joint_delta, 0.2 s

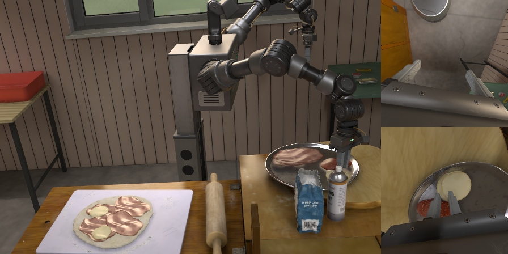R joints -56 146 9 68 -45 45 -17, 569 -572 168, -5 -6 -100, -67 -74 7, 19. L joints 139 36 -125 110 -75 35 157, 478 297 308, 0 0 -100, 0 100 0, 110. Torso joints 767. Base. Camera 378 -1934 978, -22 88 -43, 98 20 -9

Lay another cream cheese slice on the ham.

R493499501491505498500500 B500500500
